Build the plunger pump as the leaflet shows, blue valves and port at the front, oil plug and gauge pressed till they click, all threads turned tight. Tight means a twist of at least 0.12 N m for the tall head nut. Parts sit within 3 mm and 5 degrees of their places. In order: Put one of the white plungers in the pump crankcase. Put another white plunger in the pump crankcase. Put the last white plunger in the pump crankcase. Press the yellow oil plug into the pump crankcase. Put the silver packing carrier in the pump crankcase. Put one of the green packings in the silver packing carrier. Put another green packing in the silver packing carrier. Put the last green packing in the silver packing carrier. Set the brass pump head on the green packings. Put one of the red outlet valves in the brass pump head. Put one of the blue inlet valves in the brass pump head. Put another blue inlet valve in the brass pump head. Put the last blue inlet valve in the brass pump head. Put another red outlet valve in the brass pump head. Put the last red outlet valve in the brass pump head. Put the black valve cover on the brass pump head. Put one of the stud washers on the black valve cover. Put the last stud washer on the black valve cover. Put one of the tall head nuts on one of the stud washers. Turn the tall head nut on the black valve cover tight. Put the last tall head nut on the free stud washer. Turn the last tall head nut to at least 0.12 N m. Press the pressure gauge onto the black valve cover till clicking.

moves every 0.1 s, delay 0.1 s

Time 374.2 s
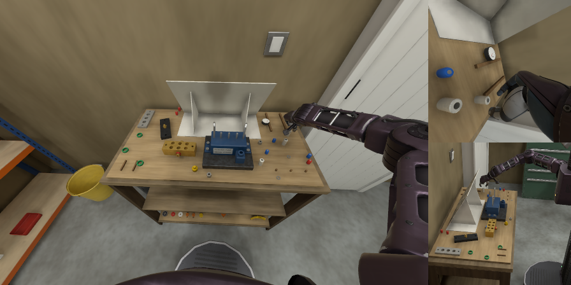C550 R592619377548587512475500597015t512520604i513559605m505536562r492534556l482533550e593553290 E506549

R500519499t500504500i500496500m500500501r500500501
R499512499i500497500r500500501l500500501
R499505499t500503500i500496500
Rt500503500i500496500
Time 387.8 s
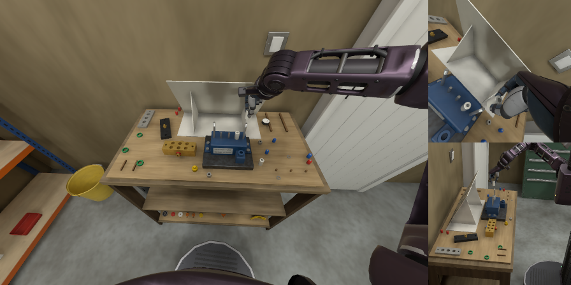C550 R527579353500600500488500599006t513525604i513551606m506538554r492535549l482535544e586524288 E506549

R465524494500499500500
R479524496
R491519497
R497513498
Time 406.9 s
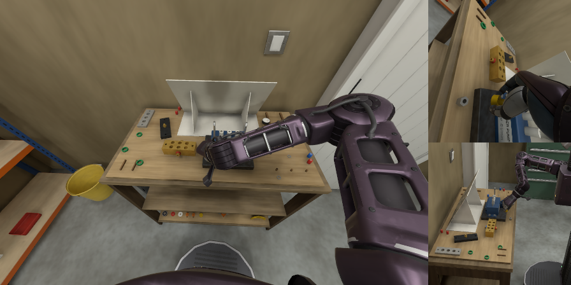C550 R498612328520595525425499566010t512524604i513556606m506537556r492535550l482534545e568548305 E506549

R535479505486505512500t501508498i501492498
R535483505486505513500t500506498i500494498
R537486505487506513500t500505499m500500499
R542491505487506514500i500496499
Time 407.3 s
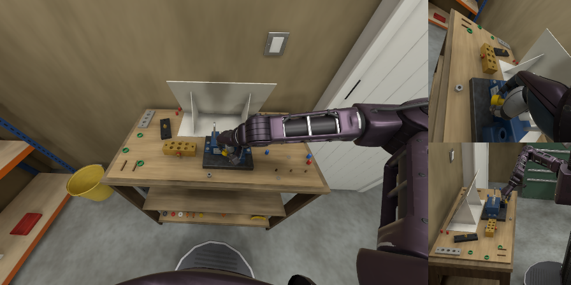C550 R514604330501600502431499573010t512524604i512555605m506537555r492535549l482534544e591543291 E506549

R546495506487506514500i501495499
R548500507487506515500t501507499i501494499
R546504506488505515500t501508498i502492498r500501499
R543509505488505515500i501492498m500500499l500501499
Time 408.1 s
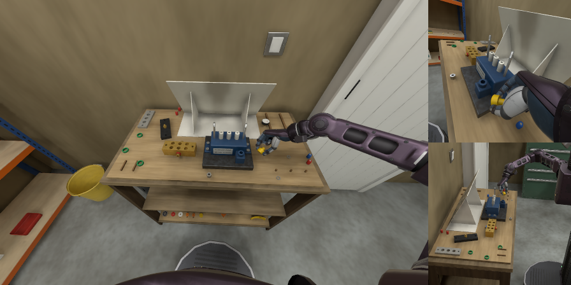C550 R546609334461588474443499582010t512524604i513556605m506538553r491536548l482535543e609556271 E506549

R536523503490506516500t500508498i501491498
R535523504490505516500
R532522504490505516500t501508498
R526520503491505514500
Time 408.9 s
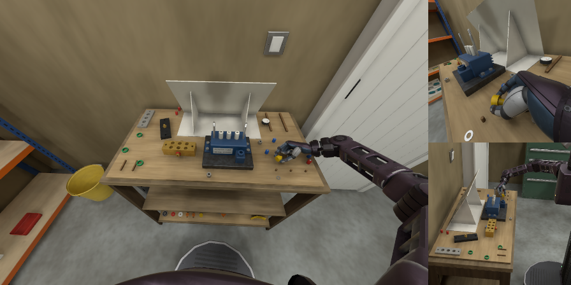C550 R568624336430561464454500589010t512524604i512555605m506538553r491536547l481535543e606575270 E506549

Ri501496499m500499502r500499502l501499501e499504500
R498500499m500499503l501499502
R499500499r500499502
hold
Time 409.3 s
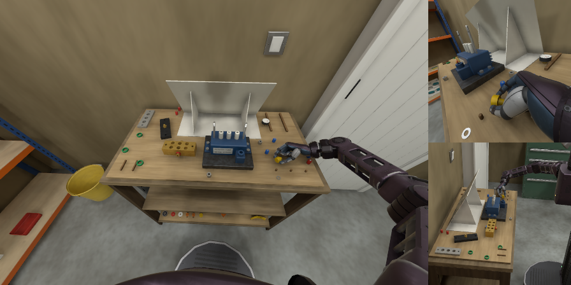C550 R568626336430561464454500589010t512523604i513556605m506537555r491535549l482534545e605577270 E506549

hold
R498502499
R499505499
R499507500e496509501
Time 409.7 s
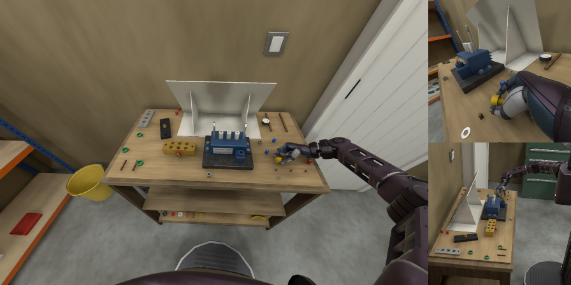C550 R568627336430562464454500589010t512524604i513556605m506537556r491535550l482534545e605577270 E506549

R499506500e496509500
R499504499
hold
hold
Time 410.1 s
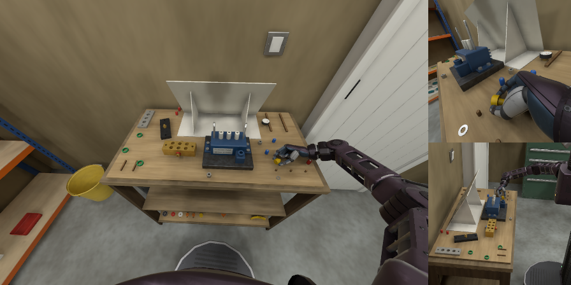C550 R568629336430562464454500589010t512524604i513556605m506537556r491535550l482534545e604581271 E506549

hold
hold
Rt500503499i500497499m500500501r500500501l500500501
R499498500t500501500i500499500m500500501r500500501l500500501
Rt500498500i500502500m500500499r500500499l500500499
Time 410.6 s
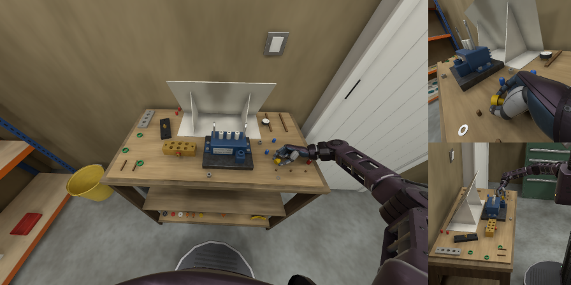C550 R568629336430562464454500589010t512523604i513556605m506537556r491535550l482534545e604581271 E506549

Rt500496500i500504500m500500499r500500499l500500499
Rt500493500i500506500m500500501r500499500l501500500
Rm500500503r500499502l500500501
Rm500500505r500500504l500500502
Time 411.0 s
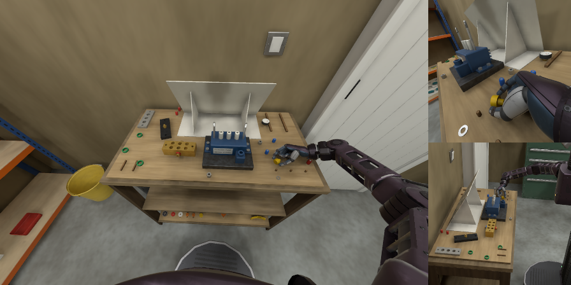C550 R568629336430562464454500589017t512519604i513560605m506537556r491534550l482534545e604580271 E506549

Rl500500502
R498498499502500496500m499500503r500501503
R498495498505500490500r500500502l500500501
R498493498508499485500l500500501
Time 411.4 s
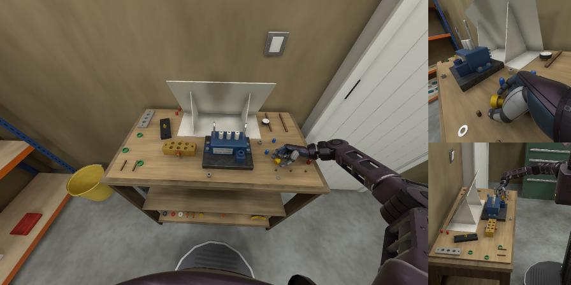C550 R568629336432565465454500589021t512516604i513563605m505536561r491534554l482534547e605579269 E506549

R498492498509500483500m500500501l500500501
R497492498509500483500
R497492498509500483500
R497493499509500482500l501500501
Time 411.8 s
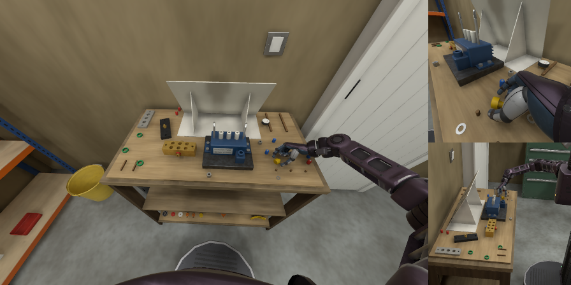C550 R568627336447581473454500589021t512516604i513563605m505536562r491534555l481534548e609574265 E506549

R497493499510500482500
R496493498510500483500
R497493498509500483500l500499501
R497493498509500482500
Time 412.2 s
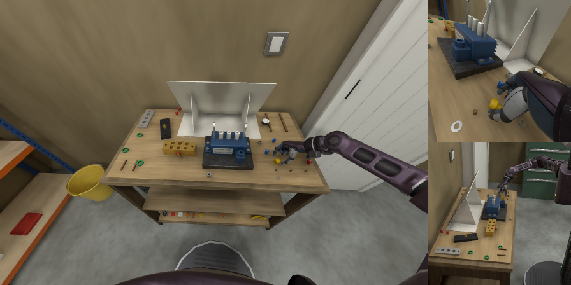C550 R567625336469594485454499589021t512516604i513563605m505536562r491534555l482534549e612568262 E506549

R496494498509500482500
R496494498509500482500
R497494498509500482500
R497494498509500482500
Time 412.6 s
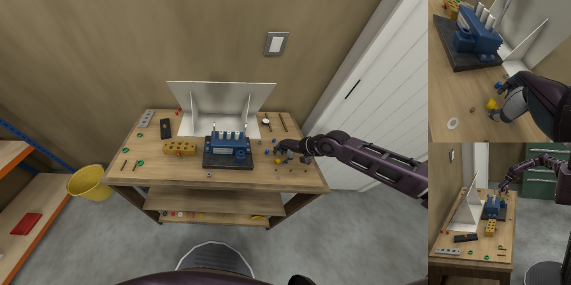C550 R567622336494600497454500589021t512516604i513563605m505536562r491534555l482533550e613564260 E506549

R496495498509500482500e499498503
R496495499509500482500e498497506
R497495499509499482500e498501505
R497496499509499482500e497504506
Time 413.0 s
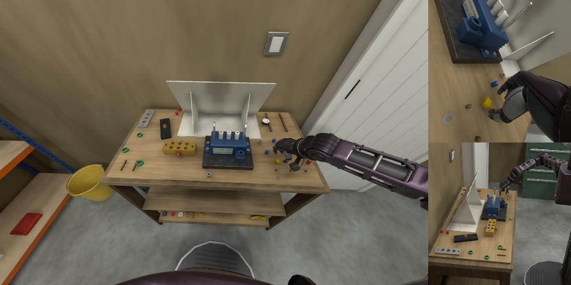C550 R567620336522597512454500589021t512516604i513563605m505536562r491534555l482533550e613563262 E506549

R497497499509500482500
R496498498509500482500
R496498498509500482500
R497499499509500483500
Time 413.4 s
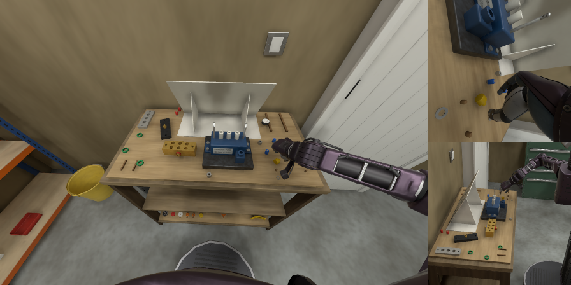C550 R567619335545586524453500588021t512516604i513563605m505536562r491534555l482533550e611566266 E506549

R497500499510500483500
R498503499507500486500
R498508499504500492500
R499508499
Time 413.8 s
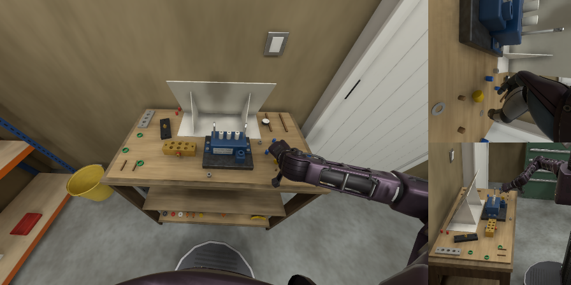C550 R567619336561573533453499588021t512516604i513563605m505536562r491534555l482533550e608569269 E506549

R499506499500500499500
hold
R499501500
hold
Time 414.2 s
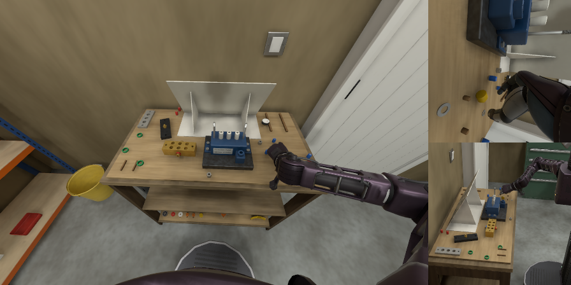C550 R567621336563570533453500588021t512516604i513563605m505536562r491534555l482533550e608571269 E506549

hold
hold
R498508498500497500500t501501500i500498500
R497516496500494500500t501506499i500494499m500500499r500500499l501500499
R497520497500495500500t501500500i500499500m500501500r500500501l501500500
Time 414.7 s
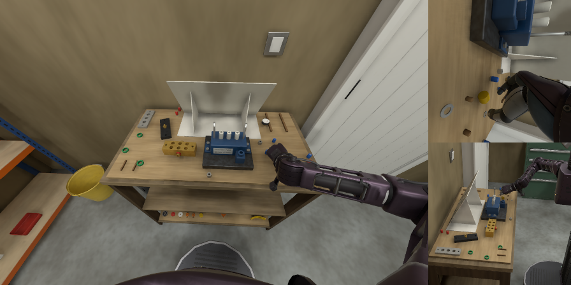C550 R567623335562571535451500587020t512516604i513562605m505536562r491534555l482533550e608571269 E506549

R498518499t500504500i500496500m500500499r500500499
R498513500i500497500m500500501r500500501e498503502
Ri500495500
Rt500503500i500495500
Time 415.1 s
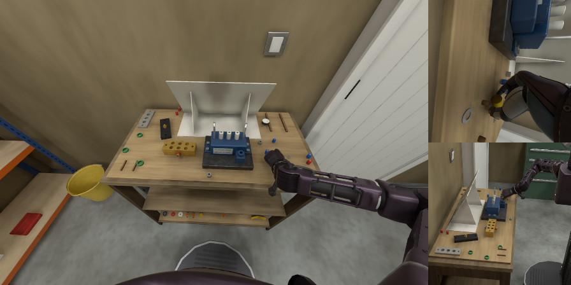C550 R566630335561571537448500586013t513521604i513557605m505536562r491534556l482533550e607574269 E506549

R499500499t500503500i500496500
Rt500503500i500495500
Ri500496499m500500499r500500499
Rt501506498i501492497m500500497r500500497l500500498
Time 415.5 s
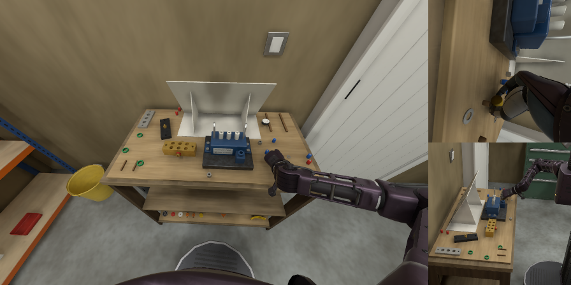C550 R566630335561571537448500586011t513522604i513555606m505536563r491534556l482533550e607574269 E506549

Rt501507498
Rt501510498i501492498m500500497l500500498
Rm500500497r500500498l501500498
Rr500500498
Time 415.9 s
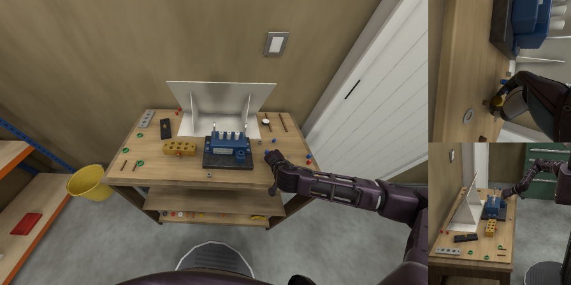C550 R566630335561571537448500586010t513523604i513554605m505537559r492534553l482533547e607574269 E506549

R499496500t500509498i501491498m500500497r500500498l500500498
R500490501r500500498l500500498
R502487501498500503500i501490497m500500497r500500498
R502491501494500509500r500500498l500501498
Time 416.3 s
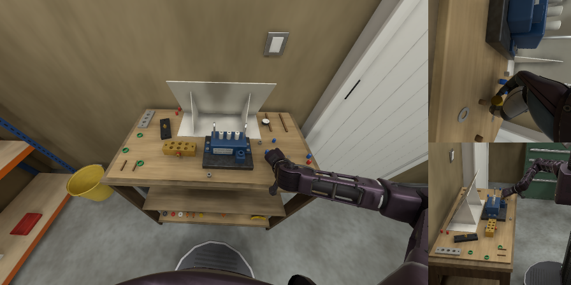C550 R567627335560572536448500586010t513523604i513554606m505537555r492534550l482533545e608572268 E506549

R501495501491500514500
R501497501491500516500m500501498r500501498
R501498500491500515500
R501498500491500515500
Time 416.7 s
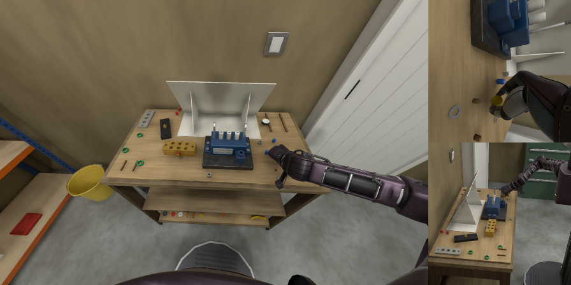C550 R567626335543586526448500586010t513523604i513553605m505538553r492534548l482534544e611568264 E506549

R501498501491500515500
R501498501491500515500
R501498501491500516500
R501498501491500515500
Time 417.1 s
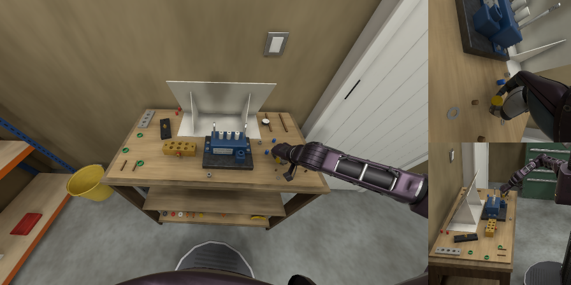C550 R567626335526595515448500585010t513523604i513553605m505538553r492534548l482534544e612565262 E506549

R501499501491500515500
R501499501491500515500
R501499500491500515500
R501499500491500515500
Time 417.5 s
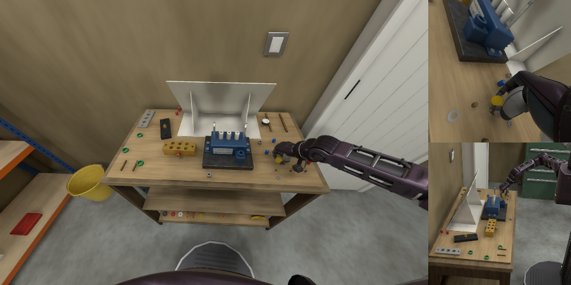C550 R567626335505600503448500585010t513523604i513553605m505538553r492534548l482534544e613563261 E506549

R501499501491500515500
R501500501491501515500
R501500501491501515500
R501500500491500515500
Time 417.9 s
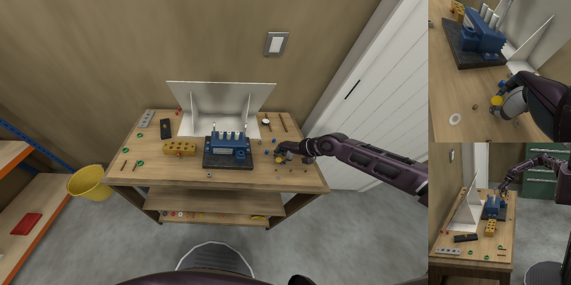C550 R567626335481598488449500586010t512523604i513553605m505538553r492534548l482534544e612564262 E506549

R501500500491500516500
R500500500491500516500
R500500501491500515500
R500500501491500514500e494509510
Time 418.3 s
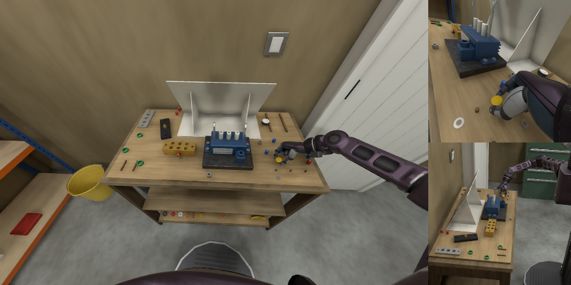C550 R567626335461589476448500586010t512523604i513553605m505538553r492534548l482534544e610568265 E506549

R501501501491500515500
R501500500491500515500
R500500500493500513500
R500500500495500509500
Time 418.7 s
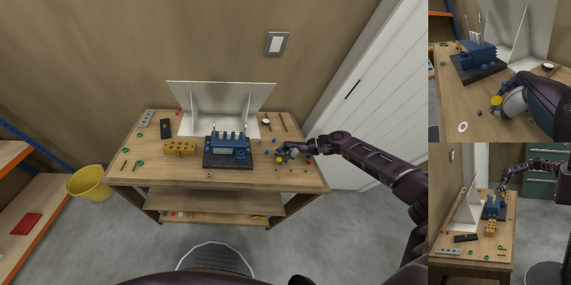C550 R567625336444576466448500585010t512523604i513553605m505538553r492534548l482534544e607573269 E506549

R499500500496500506500
R499500499
R499500499499500501500
hold
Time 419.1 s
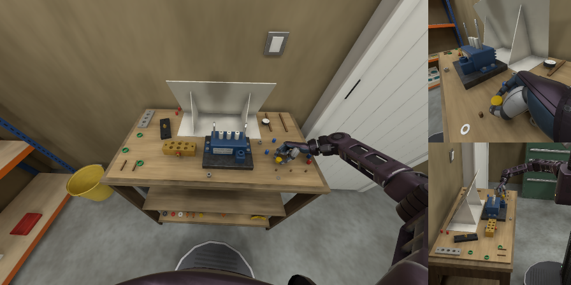C550 R567625336440571464448500585010t512523604i513553605m505538553r492534548l482534544e606574270 E506549

hold
hold
R500502500501500502500
R501505500501500503500
R500506499501500503500
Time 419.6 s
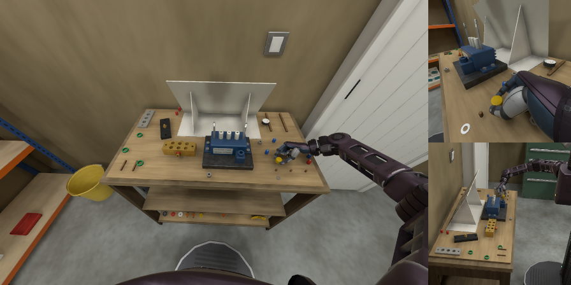C550 R568626336439570464448499585010t512523604i513553605m505538553r492534548l482534544e606575270 E506549

R499504499
R499502499
hold
hold
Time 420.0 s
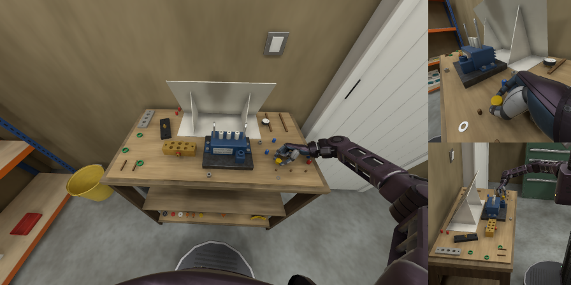C550 R568627336437569464448497585010t513523604i513553605m505538553r492534548l482534544e605577271 E506549

hold
Rt500507499i501494499r500501499l500501499
R499499499t500502500i500498500r500501500l500501500
Rt500499500i500501500r500499500l500500501
Rt500497500i500503500r500499500l500499501
Rt500495500i500506500r500500501
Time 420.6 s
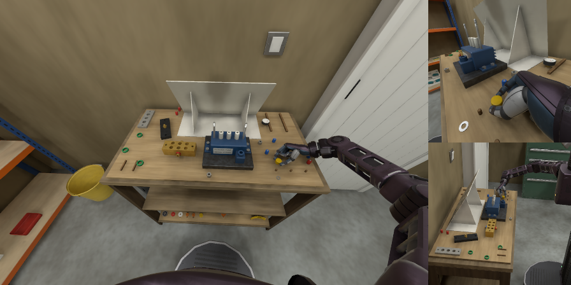C550 R568627336437569464448497585012t512522605i513555606m505538553r492535548l482535544e605576270 E506549

Rt500493500i500509500m500500502r500499502l501499502
Rt500496500i500506500m500498506r500500505l501499503
R499499500m500499507r500500504
R499497500m500499506r500500502
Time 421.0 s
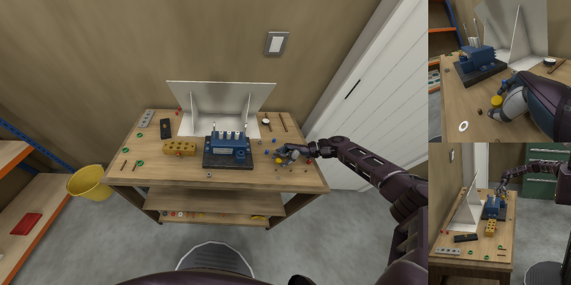C550 R568627336437569464448497585022t512516605i513563606m505537555r492534550l482533546e605576270 E506549

R499491500m500500504r500500502l500500501
R499485499501499499500l500500501
R498483499502496496500l500500501
R498484499503493494500r500500502l500500501
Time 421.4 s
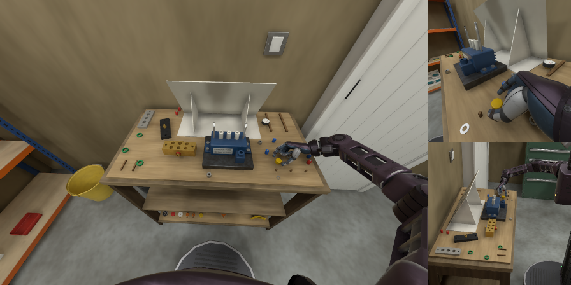C550 R568624336438570464447497585022t512515605i513563606m505536562r492534554l482533548e606574270 E506549

R498486500504492493500l500500501
R498489500504492494500l500500501
R498493499503495496500l500500501
Rl500500501
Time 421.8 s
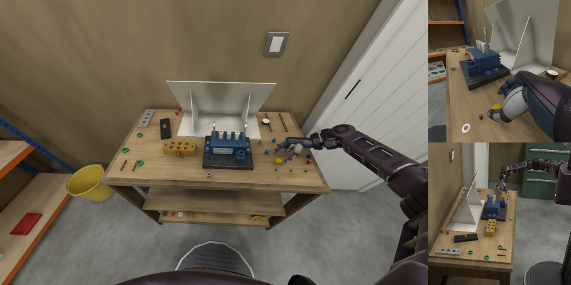C550 R568619336448576462439498579022t512515605i513563606m505536562r492534555l482533549e607571271 E506549

hold
hold
R499500500
Rt500497500i501504500m500500505
Rt500489501i503513501m499504520
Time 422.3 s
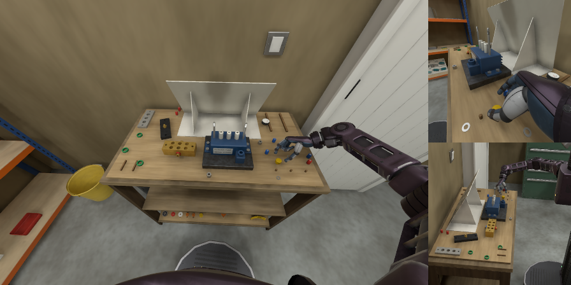C550 R568619336449577462438497578023t512515605i513564606m505536563r492534555l482533550e607571271 E506549

Rt500480500i504520500m499523537
Rt500478498i505518498m500544536
Ri505512498m501548521
Ri503506498m501529505
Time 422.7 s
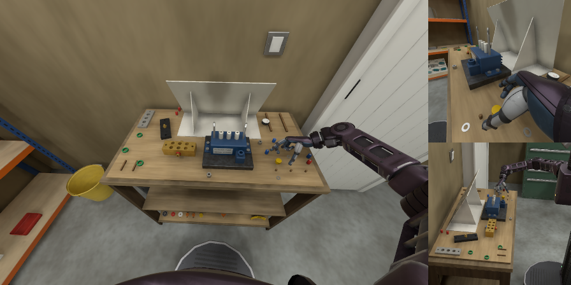C550 R568619336449577462438497578076t512492604i518586605m505576606r492534555l482533550e607571271 E506549

Rm501514499
hold
Rm500503500
Rt500501501i500499501m500498501
R499498499503496498500t500517501i500484501m500487500
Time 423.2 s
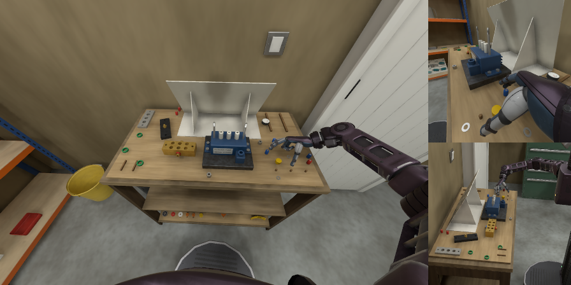C550 R568619336449577462438497578081t512490603i520589604m506589605r492534555l482533550e607571271 E506549

R498497499507492496500t500516501i500484501m500488500
R498496499510488494500t501510501m500489500
R498496499511487493500t501505500i500490500m500488500
R498496499511486492500t501507499i500490500m500488500
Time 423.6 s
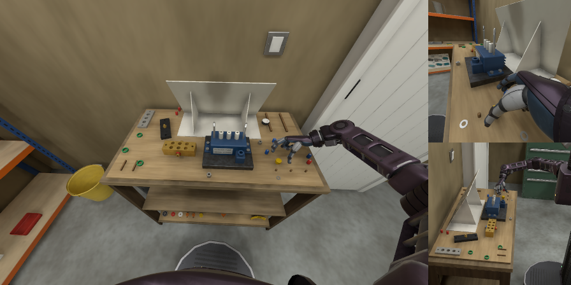C550 R568618336456583464430494572058t512504606i520573605m505577605r492534555l482533550e606570272 E506549

R497496498512486492500t500501498i500495500m500493500
R497496498512486492500t500507499i500496500m500495500
R498497498512486492500t500500499
R498497498512486492500t500506500i500494500m500495499r500500498l500500499
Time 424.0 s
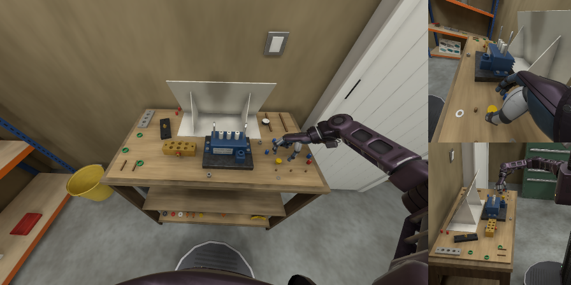C550 R568617335473592472417492555043t513509605i520565605m505565606r492534555l482533550e606569272 E506549

R498497498512485492500t500501500i500499500m500499500r499500500l501500500
R497498498511486493500t500506500i500498500m500498500
R497498498511486493500t500503500i500502500m500501500r500500501l500500501
R498498498512486492500
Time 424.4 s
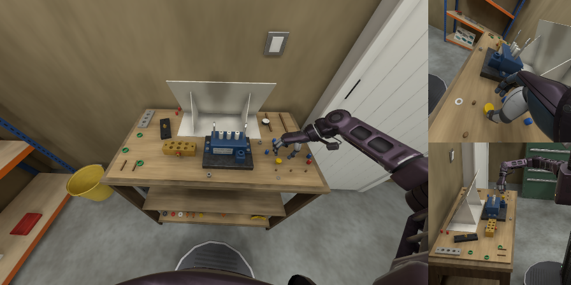C550 R568617335489598486406494533034t513515604i520561605m505562605r491534555l482533550e607567272 E506549

R498498498512486492500
R498502498510489494500
R498507498505494497500
R499509499
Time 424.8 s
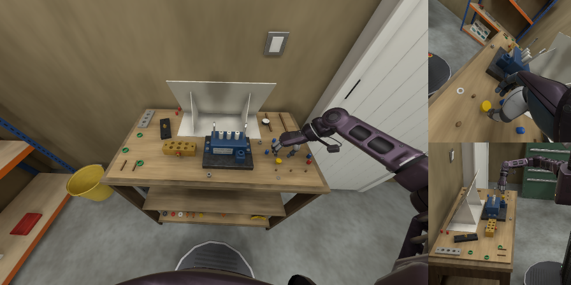C550 R568617335499600499401499517035t513516605i520563605m505563605r492534555l482533550e608567271 E506549

R499506500
hold
R499500499
hold
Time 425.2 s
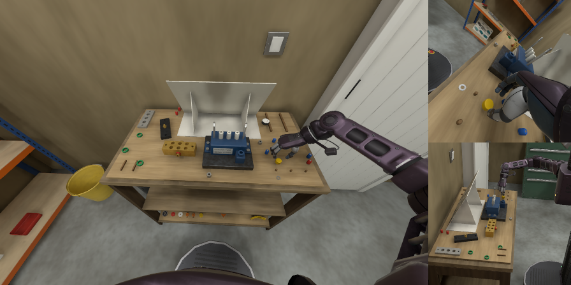C550 R568619335500600500401500516035t513516605i520563605m505563605r492534555l482533550e607568271 E506549

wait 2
R500508499t500501500i500499500
R501516498t500506499i500497499m500497499r500500499l500500499
R500520498t500501500i500499500m500500501r500500501l501500500
R499517499t500504500i500498500m500498500r500500499e498504502
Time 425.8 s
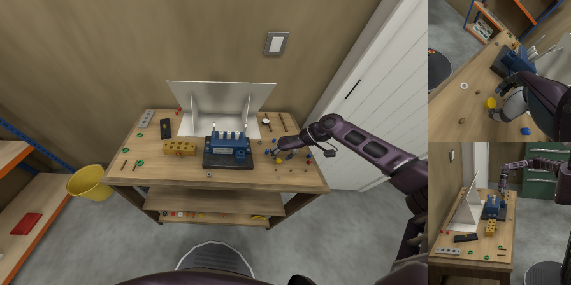C550 R568623335500600500401500516032t513517604i520562605m505562605r492534555l482533550e607569271 E506549

R499511500i500496500m500496500r500500501
R499505500t500504500i500495500m500495500
Rt499504500i500495500m500495500
Rt499504500i500496500m500495500
